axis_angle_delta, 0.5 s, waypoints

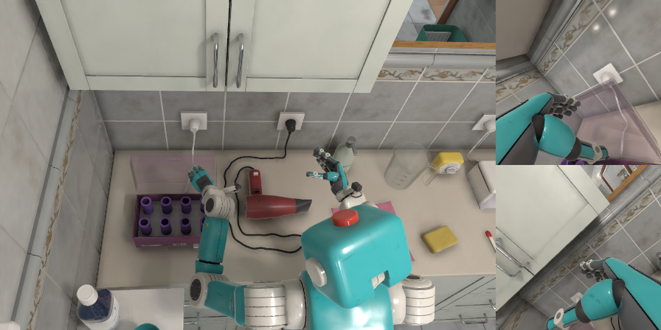R 327 25 469, 42 90 13, 91 -42 -9, 63, tips 10 -8 81, 14 69 82, 3 70 83, -8 70 80, -19 69 68. L 442 273 219, 54 2 -84, -69 -55 -46, 56, tips 10 2 82, 14 -64 83, 3 -64 82, -8 -64 80, -18 -64 70. Camera -184 269 1232, 55 -10 -83, -6 -99 8

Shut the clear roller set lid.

right position: 0.0 0.0 0.0; rotation: 0.74 -0.68 -0.04 0.1
left position: 5.7 0.0 0.0; rotation: 0.70 -0.03 -0.71 20.9; gripper: 5.7; thumb: 0.0 0.0 0.0; index: 0.0 -0.1 0.0; middle: 0.0 0.0 0.1; ring: 0.0 0.0 0.1; little: 0.0 0.0 0.0
